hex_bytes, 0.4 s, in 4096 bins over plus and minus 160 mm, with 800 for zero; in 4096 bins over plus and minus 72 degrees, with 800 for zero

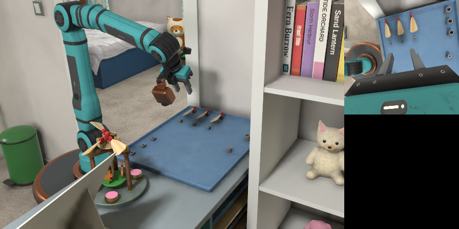R 15 519 1351, 26 87 41, 84 0 -54, 45. Camera 1494, -2 42 91, 100 6 0

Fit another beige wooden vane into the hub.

B63808C737F680082297E
